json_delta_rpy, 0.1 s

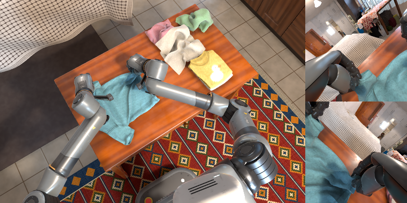R 660 -117 812, 15 3 -99, 96 23 15, 0, tips 17 44 121, 25 59 124, 6 59 124, -13 54 121. L 668 90 859, 23 -4 -97, -96 17 -24, 0, tips 15 -46 120, 24 -54 124, 6 -56 124, -13 -50 121. Base. Camera 143 74 1834, 32 -17 -93, -50 -87 -1

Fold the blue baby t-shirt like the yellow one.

{"right": {"position": {"x": -3.7, "y": -0.1, "z": 0.1}, "rotation": {"roll": 0.5, "pitch": -0.5, "yaw": 0.2}}, "left": {"position": {"x": -8.7, "y": 1.0, "z": -1.0}, "rotation": {"roll": -0.2, "pitch": -0.7, "yaw": 1.1}}}
